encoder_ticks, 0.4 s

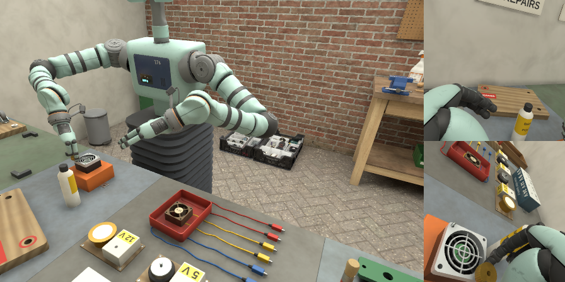R joints 75 45 -73 101 89 -57 26, 480 -17 100, -1 -1 -100, 46 89 -2, 9, tips 12 25 104, 17 55 105, 5 38 53. L joints 11 59 4 124 101 -64 69, 435 228 218, 1 -82 -58, -100 -1 0, 73, tips 13 4 105, 18 -82 106, 4 -82 105. Torso joints 283. Base. Camera 889 740 544, -78 -44 -45, -50 86 3
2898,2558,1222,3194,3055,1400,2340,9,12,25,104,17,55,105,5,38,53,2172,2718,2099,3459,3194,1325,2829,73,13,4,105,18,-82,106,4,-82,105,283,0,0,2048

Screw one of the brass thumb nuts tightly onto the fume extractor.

2933,2479,1176,3287,2836,1001,3286,0,18,45,96,17,33,97,5,37,53,2171,2718,2099,3459,3195,1325,2829,73,13,4,105,18,-82,105,4,-82,105,283,0,0,2048
